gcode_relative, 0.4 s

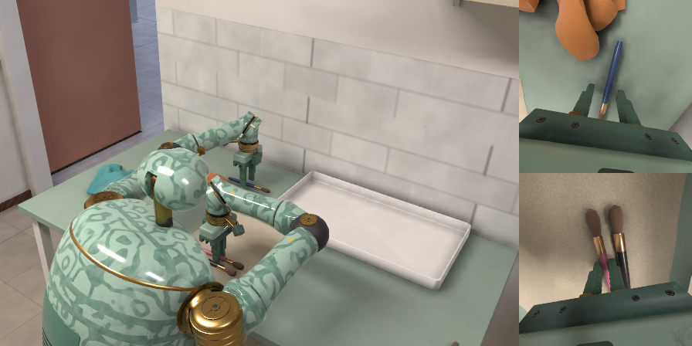R 402 100 17, -1 0 -100, -96 -27 1, 13. L 716 359 28, -1 0 -100, 95 30 -1, 40. Base. Camera -290 -861 972, 57 65 -50, 76 -65 2

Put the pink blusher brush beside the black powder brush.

T1 G91 G1 X-0.2 Y0.0 Z-0.1 A0.0 B0.0 C0.0 S28.2
T2 G91 G1 X0.4 Y0.2 Z-0.3
